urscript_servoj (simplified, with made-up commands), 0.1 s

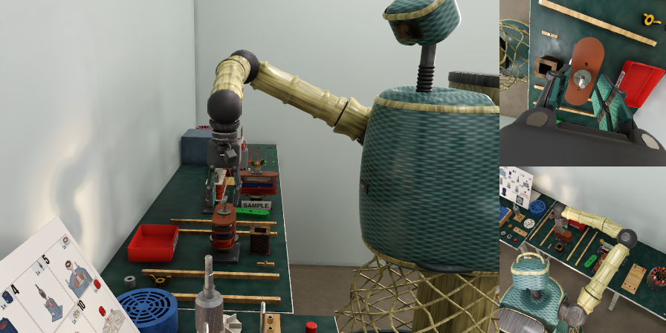R joints 115 18 77 106 112 79 2, 620 119 163, 1 0 -100, 99 -15 1, 47. Torso joints 470. Base. Camera 676 1158 534, -11 -96 -27, -99 11 2
servoj([2.0154, 0.3134, 1.3474, 1.8550, 1.9514, 1.3865, 0.0412])
rq_move(148)
set_torso([0.470])
set_base([0.000, 0.000, 0.0000])

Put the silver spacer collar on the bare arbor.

servoj([2.0315, 0.2913, 1.3649, 1.7870, 1.9850, 1.4237, 0.0003])
set_base([0.000, 0.000, 0.0004])
